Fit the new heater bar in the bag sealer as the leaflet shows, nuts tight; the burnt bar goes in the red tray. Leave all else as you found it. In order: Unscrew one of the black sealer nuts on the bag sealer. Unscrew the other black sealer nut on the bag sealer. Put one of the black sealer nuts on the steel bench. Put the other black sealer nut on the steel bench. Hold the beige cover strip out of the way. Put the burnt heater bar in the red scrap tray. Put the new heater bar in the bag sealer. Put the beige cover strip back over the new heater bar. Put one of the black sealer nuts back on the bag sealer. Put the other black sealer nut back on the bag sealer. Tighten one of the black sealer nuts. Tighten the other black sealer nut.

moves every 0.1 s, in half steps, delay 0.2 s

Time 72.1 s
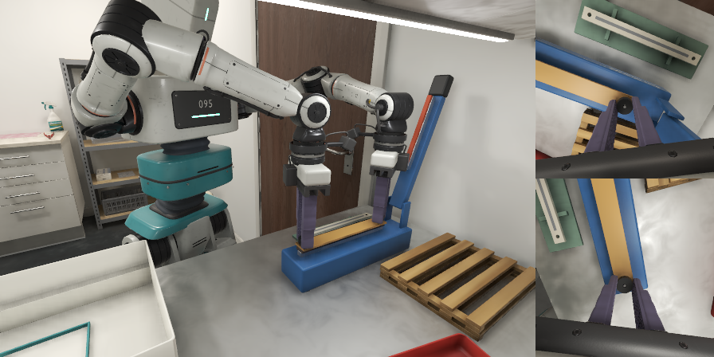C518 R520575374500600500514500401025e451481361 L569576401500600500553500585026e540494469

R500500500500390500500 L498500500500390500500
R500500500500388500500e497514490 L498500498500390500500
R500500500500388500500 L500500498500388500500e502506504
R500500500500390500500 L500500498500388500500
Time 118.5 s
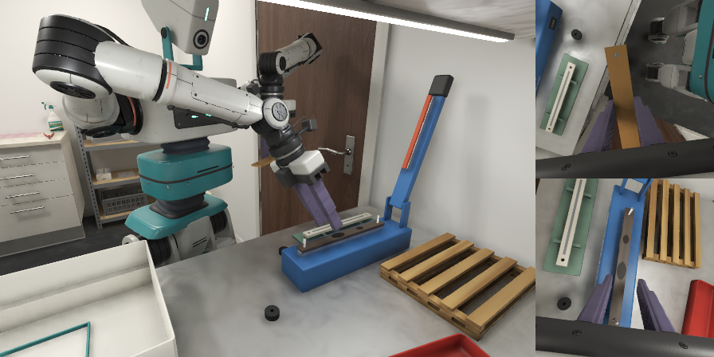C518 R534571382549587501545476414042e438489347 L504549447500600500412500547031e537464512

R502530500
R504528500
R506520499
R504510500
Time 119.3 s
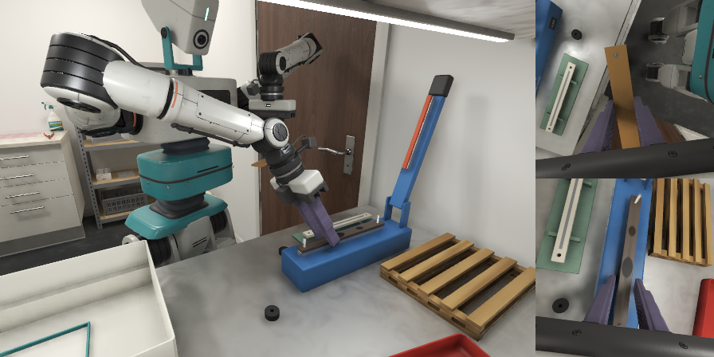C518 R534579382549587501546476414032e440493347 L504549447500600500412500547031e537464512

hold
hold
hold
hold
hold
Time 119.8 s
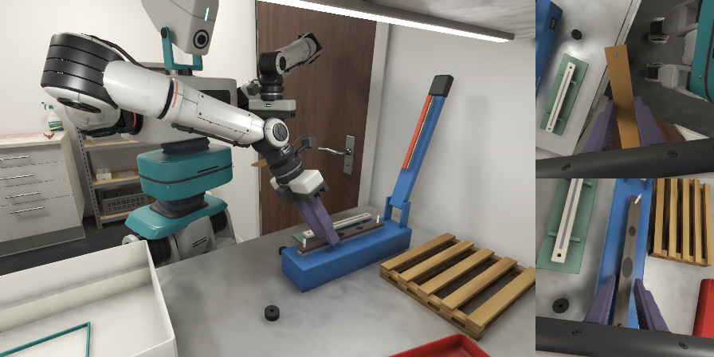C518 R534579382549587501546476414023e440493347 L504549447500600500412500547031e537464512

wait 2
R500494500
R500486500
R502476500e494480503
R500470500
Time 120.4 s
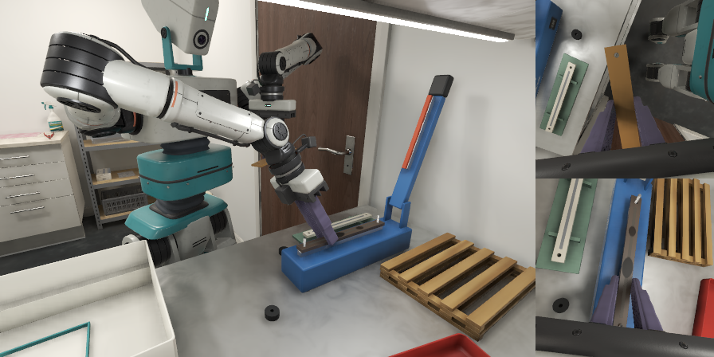C518 R534578382549587501546476414022e440493347 L504549447500600500412500547031e537464512

R500466500
R500468500
R501474494
R503480486
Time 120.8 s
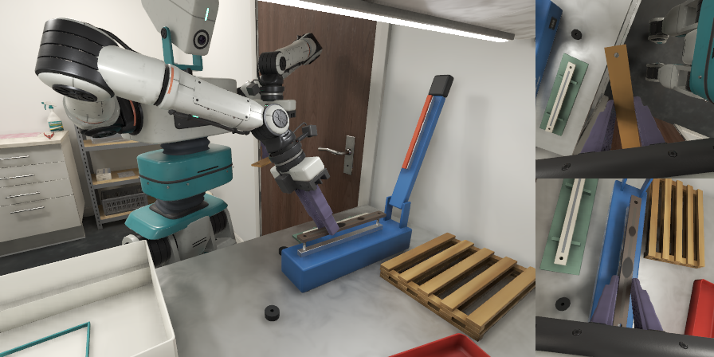C518 R534571382549587501545476414022e438489348 L504549447500600500412500547031e537465512

R505480467502502498500
R509478445500504498500
R511478423500506500500
R514482406500508500500
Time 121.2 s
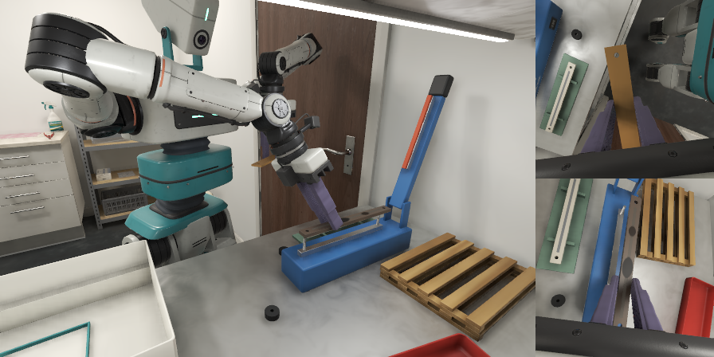C518 R535566375549587501544476414022e435489346 L504549447500600500412500547031e537465512

R517486396500508500500
R519492394500508500500
R518498392500508498500
R516504392498510498500
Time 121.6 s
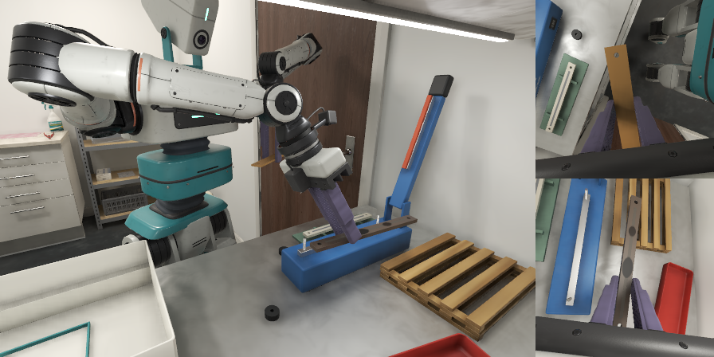C518 R538563356549587499540476412022e433491344 L504549447500600500412500547031e537465512

R514506390498512498500
R515506394498512498500
R514506404498510500500
R511506419500510500500
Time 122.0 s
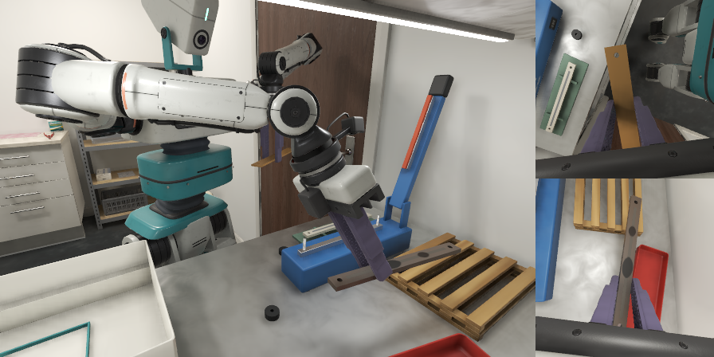C518 R541564332549587495534476409022e434497343 L504549447500600500412500547031e537465512

R509502443500508498500
R505500463
R504498482
hold
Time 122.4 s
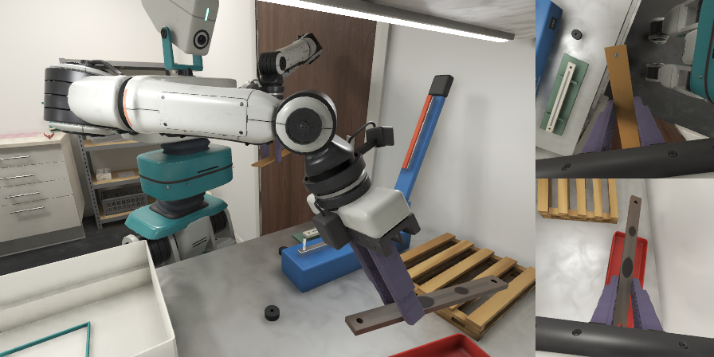C518 R543566317548587493528476407022e439502345 L504549447500600500412500547031e537464512

R500500500
hold
hold
R496506496
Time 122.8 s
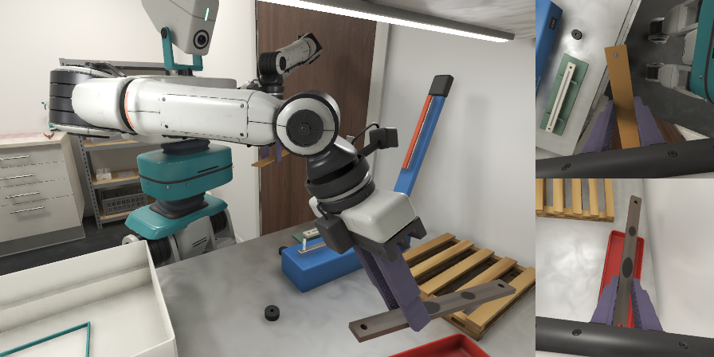C518 R544566315548587492528476407022e440503346 L504549447500600500412500547031e537465512

R491516493500500502500
R483532485502500502500
R476544480502500504500
R470556475504500504500
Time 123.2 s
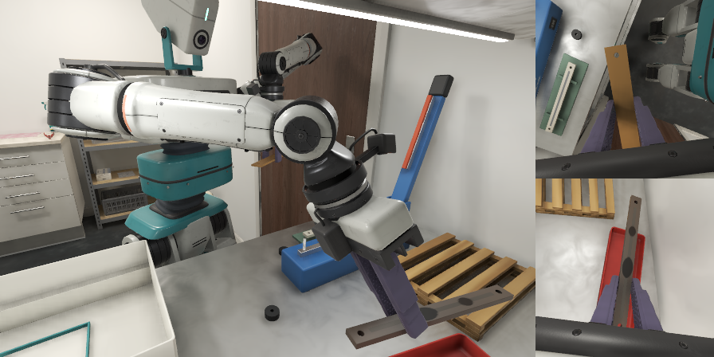C518 R542569314548588492528477407022e439504345 L504549447500600500412500547031e537465512

R468562475504498504500
R472564478
R478562484502500502500
R487556489
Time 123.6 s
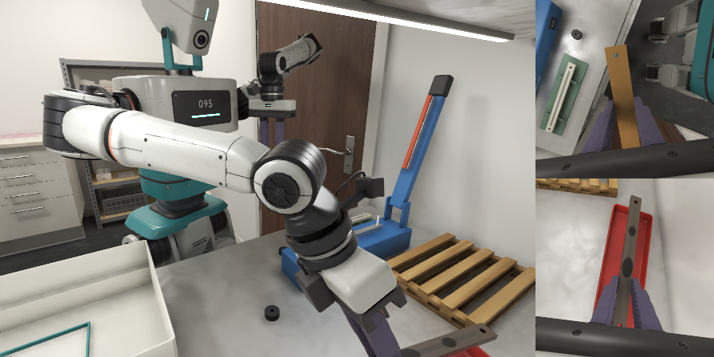C518 R536581309545589495530480407022e438509344 L504549447500600500412500547031e537465512

R496548496
R498536498
R500522500
R500512500
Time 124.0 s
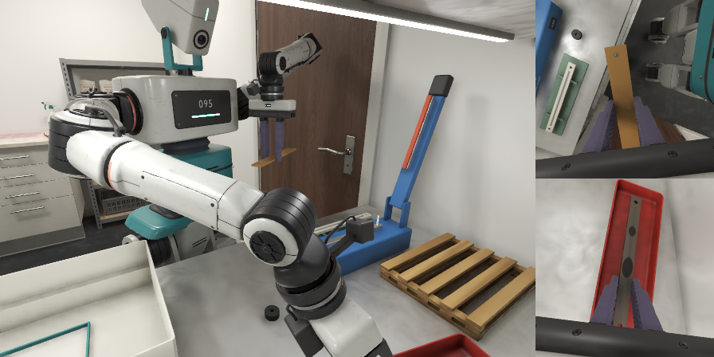C518 R533593307545589496530481406022e438516344 L504549447500600500412500547031e537465512

R500506500
R500504500
hold
hold
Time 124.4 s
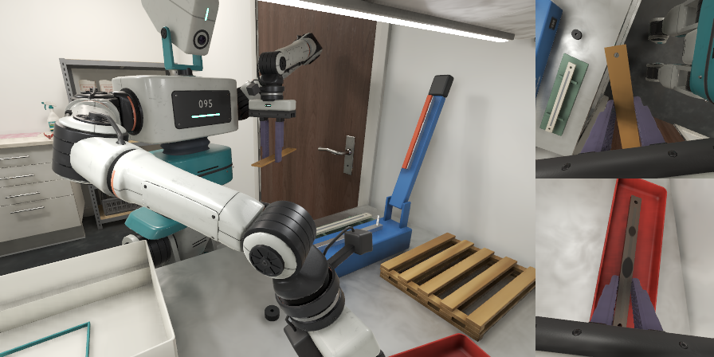C518 R533595307545589496530481406022e438518344 L504549447500600500412500547031e537465512

R500500500500500500510
hold
hold
hold
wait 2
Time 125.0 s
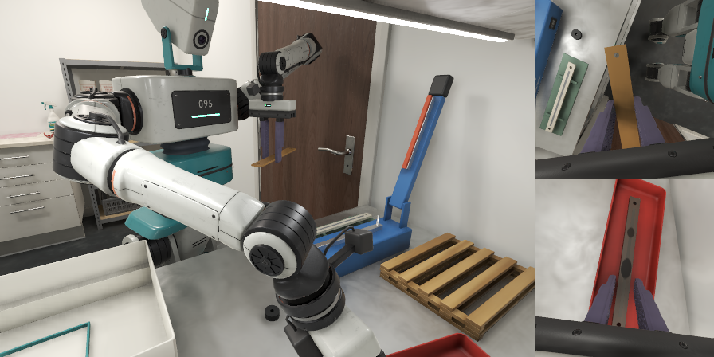C518 R533595307545589496530481406032e438518344 L504549447500600500412500547031e537465512

R500498500
R500488500
R500470502e496472496
R501452506e497464492
R504444520500498500503
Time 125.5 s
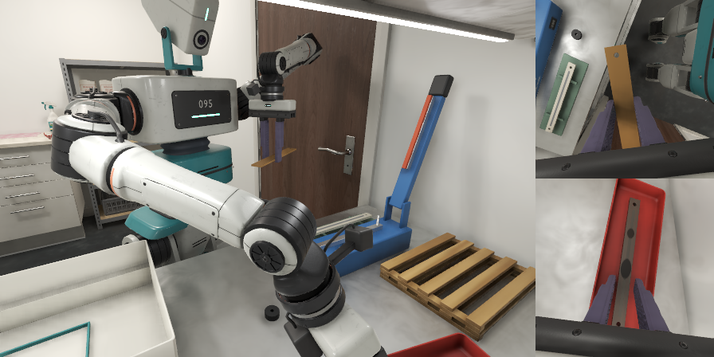C518 R533593307545589496530481406032e438518344 L504549447500600500412500547031e537465512

R505444538
R509446557502498502504
R511456579
R514466591502498502500
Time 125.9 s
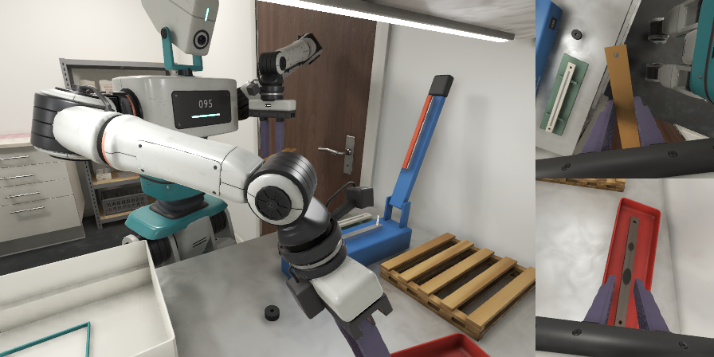C518 R535580315544589496531481407036e435507342 L504549447500600500412500547031e537465512

R517470597502496502500
R517470601502496502504
R515470601504496500500
R515470601504496500500
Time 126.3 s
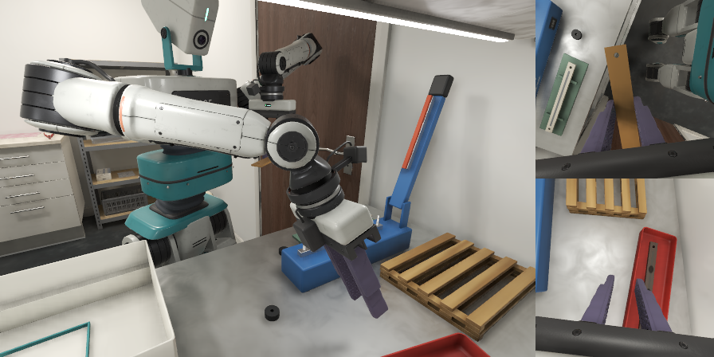C518 R538573336544590498533482407040e435500343 L504549447500600500412500547031e537465512

R517470601
R517472601502496502504
R515474601504496502500e533468527
R515478601504496502500
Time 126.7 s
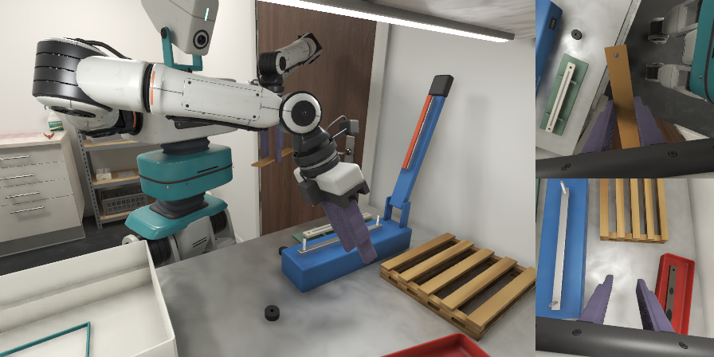C518 R541567355544590500534483408044e438495346 L504549447500600500412500547031e537465512

R515486603504494502500
R513494603506492503500
R511500605506490503500
R511504605506490503500
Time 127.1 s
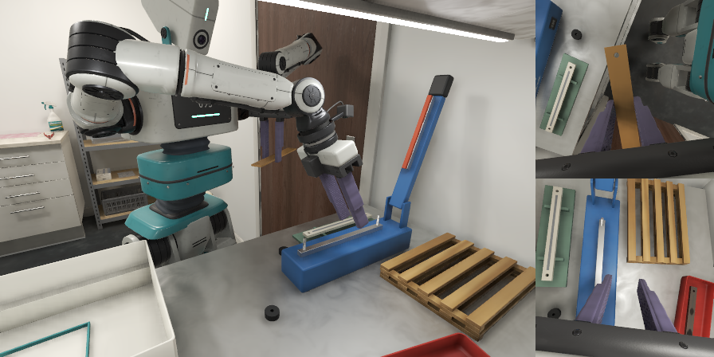C518 R545563380542591505539487409044e447489353 L504549447500600500412500547031e537464512

R512506607506490503500
R511510605508492503500
R513516601508492501500
R520526593506494501500
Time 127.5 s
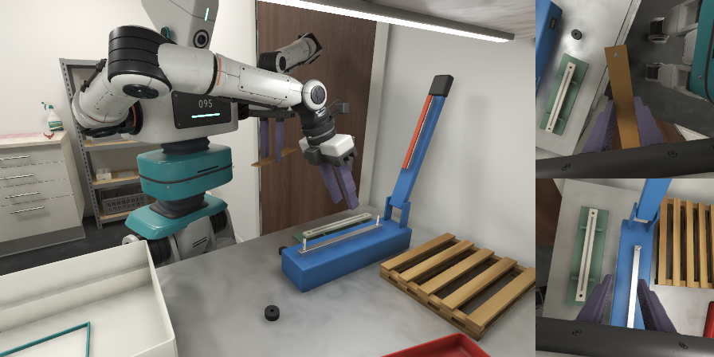C518 R548564401539591511545492411044e454489359 L504549447500600500412500547031e537464512

R526538586506496503500
R529548574
R529550560504500502500
R524542542
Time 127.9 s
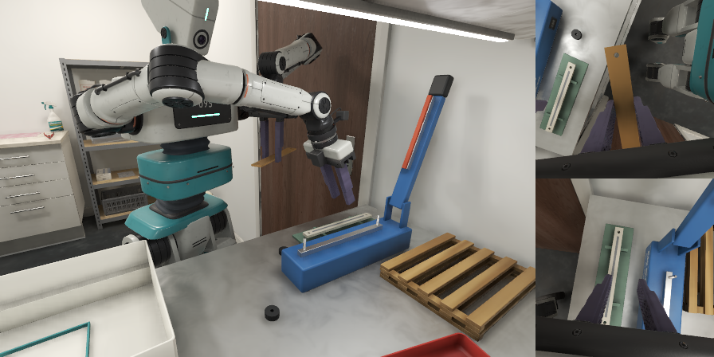C518 R552571421536592517548498412044e464493369 L504549447500600500412500547031e537464512

R517530529504500500500
R511518515
hold
hold
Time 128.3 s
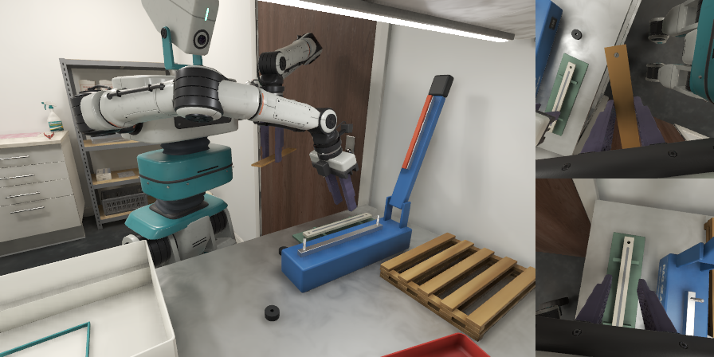C518 R557579429535592519548500412044e470501378 L504549447500600500412500547031e537464512

hold
hold
R500510500500502500497
R500522500500502500495
R500536498
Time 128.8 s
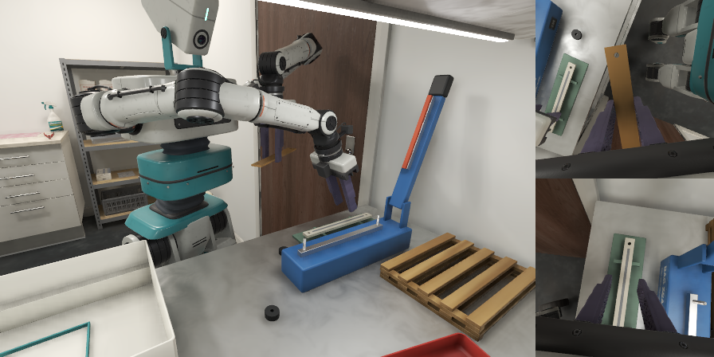C518 R557580429536591520548500412044e470501378 L504549447500600500412500547031e537464512

R500544498e505516506
R500544500
R500538500
R500528498
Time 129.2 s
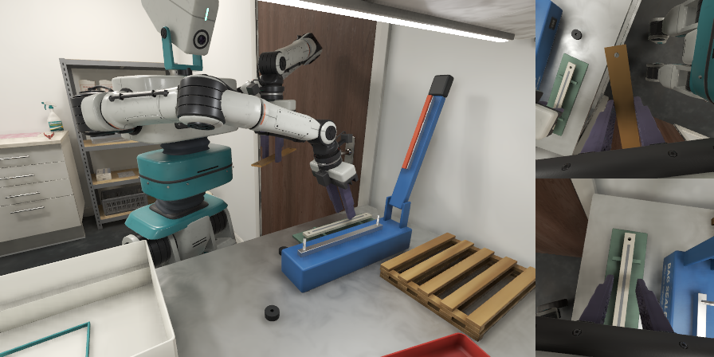C518 R557587429536591519547500412039e471505379 L504550447500600500412500547031e537465512

R500518498
hold
hold
R500500500500500500473
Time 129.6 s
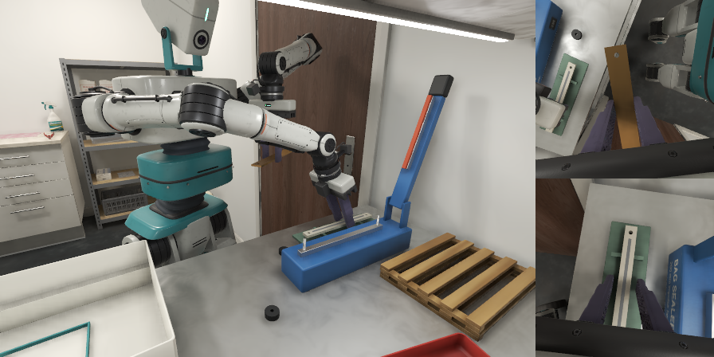C518 R557593429536591519547500412039e472508380 L504549447500600500412500547031e537465512

hold
hold
hold
hold
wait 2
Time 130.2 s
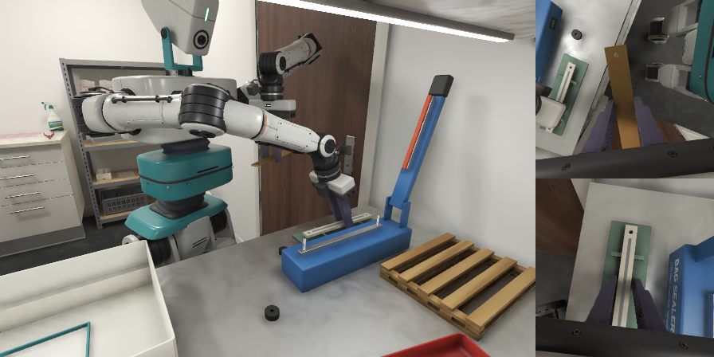C518 R557593429536591519547500412022e472508380 L504549447500600500412500547031e537465512

hold
R500494500
R500488500
R500482500
R500478500
R498472498
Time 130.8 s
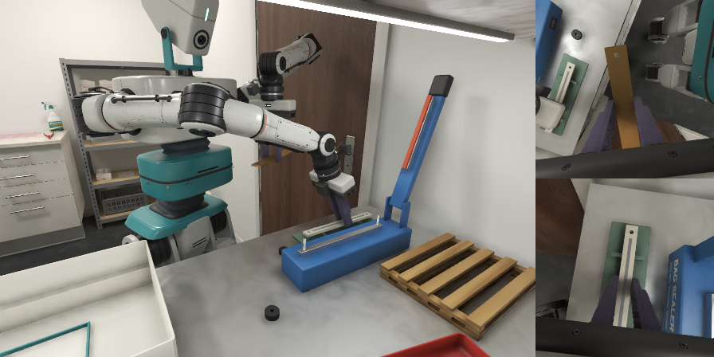C518 R557592429536591519547500412021e472507379 L504549447500600500412500547031e537465512

R494468497
R487456489500502500500
R482442480500504500500
R475432466
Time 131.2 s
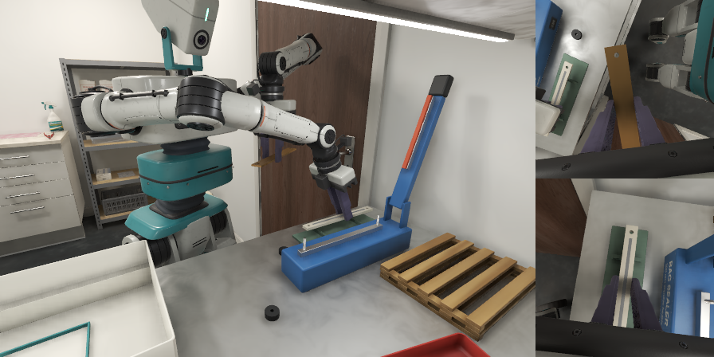C518 R557587428536591519547500412021e471504378 L504549447500600500412500547031e537465512

R470430453
R468436439500496502500
R471446428500490502500
R479460420500490500500
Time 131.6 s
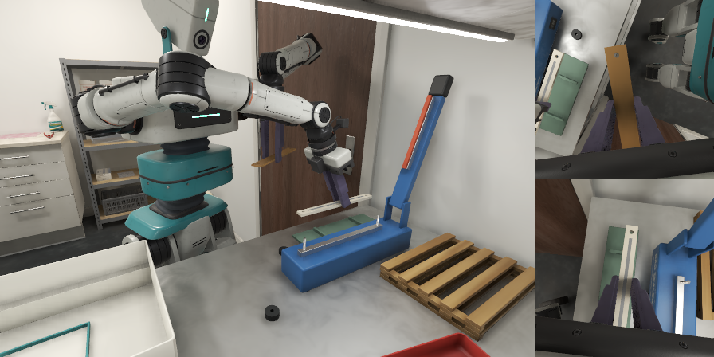C518 R551571420537591519546500411021e462493367 L504549447500600500412500547031e537465513

R486474415500494500500
R498492416500500502500
R507506423500506502500
R511518441500508500500
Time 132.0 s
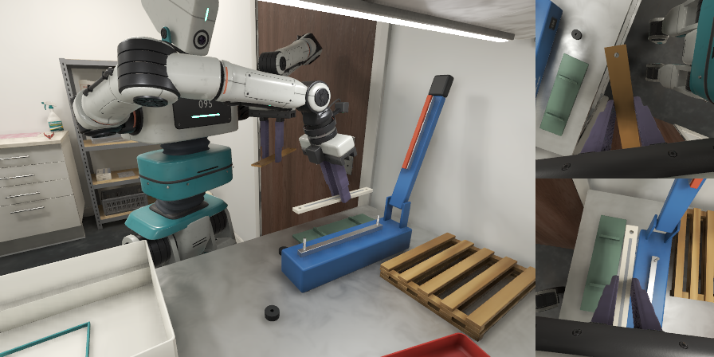C518 R547563404536591521551500414021e455493359 L504549447500600500412500547031e537465513

R510522455498508498500
R506520475
R503512492
hold
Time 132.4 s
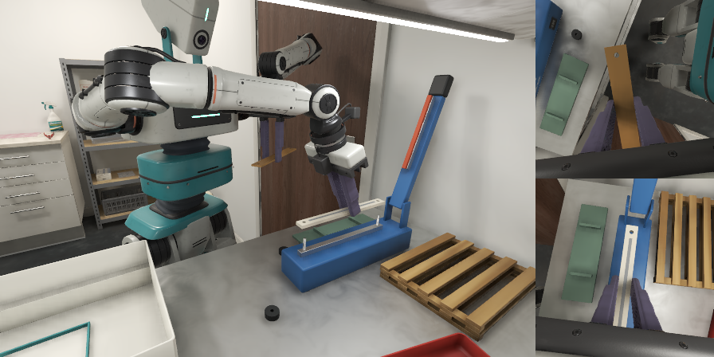C518 R548566391536591519547500412021e453496356 L504549447500600500412500547031e537465512

R500502500
hold
hold
hold
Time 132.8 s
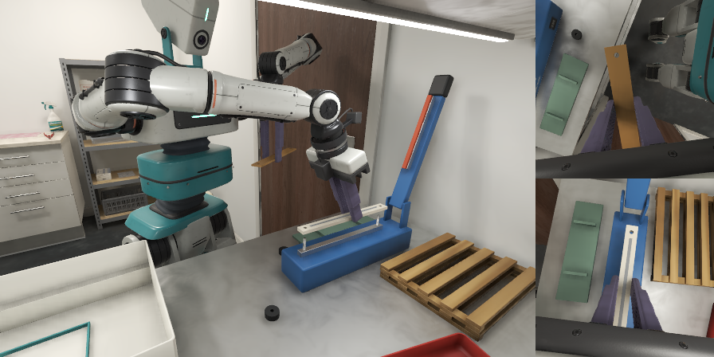C518 R549568390536591519546499411021e453497356 L504549447500600500412500547031e537465512

R500504500
R500508500
R500510500
R498512502
R498512502
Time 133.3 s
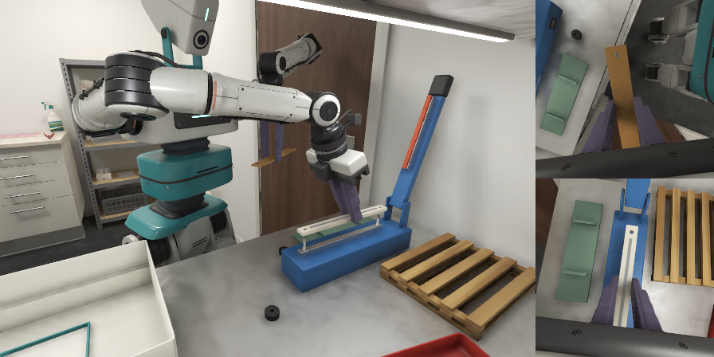C518 R549569390536591519546500411021e453498356 L504549447500600500412500547031e537465512

R500512500
R500510500
R500510500
R500510500
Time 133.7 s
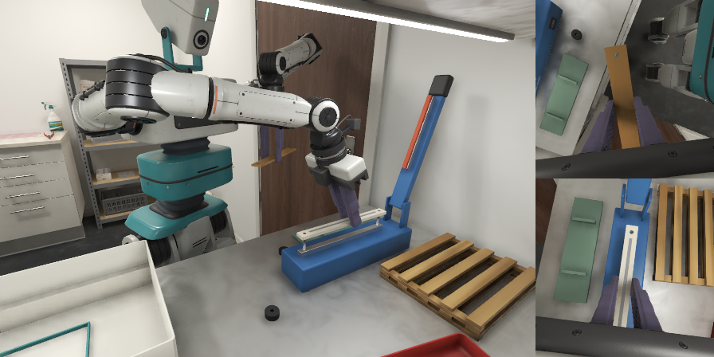C518 R549572390536591518546499411021e453499356 L504549447500600500412500547031e537465512

R500510500
R500510500
R500512500
R500512500
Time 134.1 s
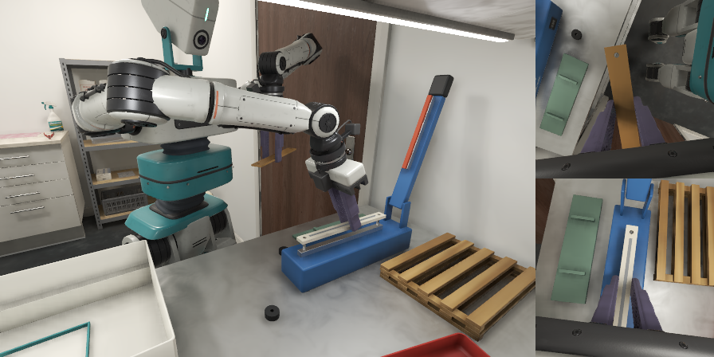C518 R549574390536591519546499411021e453500356 L504549447500600500412500547031e537465512

R498510500e500500500
R498510500e502496502
R500510500
R500512500
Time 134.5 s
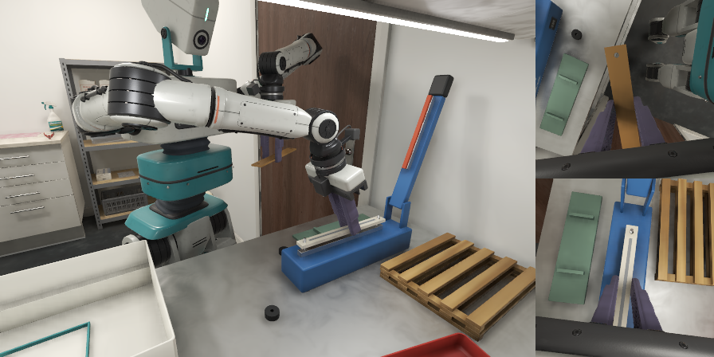C518 R549577390536591519546499411021e453501356 L504549447500600500412500547031e537465512

R500512500
hold
hold
R500502500500500500517
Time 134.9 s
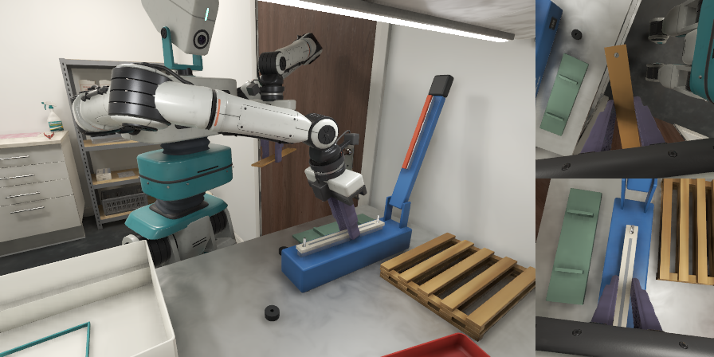C518 R549579390536591519546500411021e454502356 L504549447500600500412500547031e537464512

hold
hold
hold
R500498500
R500490500
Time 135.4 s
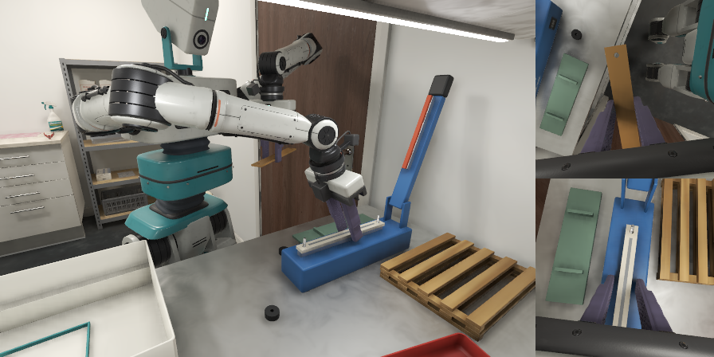C518 R549580390536591519546500411038e454502356 L504550447500600500412500547031e537465512

R500478500500500500504
R496464496500496502500
R487454491498490502500 L502500498
R472450476496478504500 L505502490500502500500
